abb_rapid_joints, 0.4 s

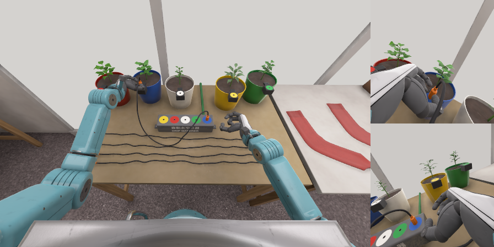R joints 0 21 -13 112 15 -34 76, 507 -164 99, 46 74 -49, 84 -54 -1, 16, tips 17 25 106, 17 68 108, 6 43 74. L joints 32 14 -9 84 21 -41 67, 678 208 168, 54 -68 -50, -78 -62 0, 15, tips 17 -25 106, 17 -68 108, 6 -43 74. Torso joints 326. Base. Head 0 54. Camera 135 0 592, 59 0 -81, 0 -100 0
T_ROB_R: MoveAbsJ [0.5,20.7,-12.9,111.9,15.0,-33.9,76.0], vmax, fine, tool0;
T_ROB_R: g_MoveTo 15.5;
T_ROB_R: Set_thumb [17.3,25.2,106.1];
T_ROB_R: Set_index [17.4,68.2,107.8];
T_ROB_R: Set_middle [6.4,43.2,73.8];
T_ROB_L: MoveAbsJ [32.4,14.2,-9.4,83.9,21.2,-40.9,67.3], vmax, fine, tool0;
T_ROB_L: g_MoveTo 15.2;
T_ROB_L: Set_thumb [17.0,-25.3,106.1];
T_ROB_L: Set_index [17.2,-67.8,107.5];
T_ROB_L: Set_middle [6.0,-43.1,74.5];
Set_torso [326.2];
Set_base [0.0,0.0,0.0];
Set_head [0.0,53.9];

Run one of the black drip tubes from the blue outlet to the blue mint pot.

T_ROB_R: MoveAbsJ [0.5,20.7,-13.0,111.9,15.0,-33.9,76.0], vmax, fine, tool0;
T_ROB_R: g_MoveTo 15.9;
T_ROB_R: Set_thumb [17.5,25.1,106.0];
T_ROB_R: Set_index [17.4,68.1,107.9];
T_ROB_R: Set_middle [6.4,43.3,73.6];
T_ROB_L: MoveAbsJ [32.9,13.4,-9.6,82.7,20.5,-40.3,67.4], vmax, fine, tool0;
T_ROB_L: g_MoveTo 13.5;
T_ROB_L: Set_thumb [17.0,-26.3,106.1];
T_ROB_L: Set_index [17.2,-64.8,107.5];
T_ROB_L: Set_middle [5.9,-43.6,74.9];
Set_base [0.1,0.0,0.0];
